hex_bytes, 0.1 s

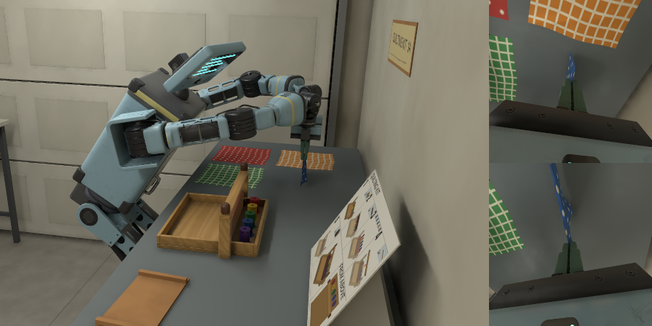R 242 526 1658, 0 100 0, 99 0 -16, 2. L 275 524 1832, 0 100 1, 99 0 -17, 2. Base. Camera 662, 1 32 95, 100 -3 0

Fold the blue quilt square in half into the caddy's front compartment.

8007FE786800800800FC6801800788800800800FC0800800800
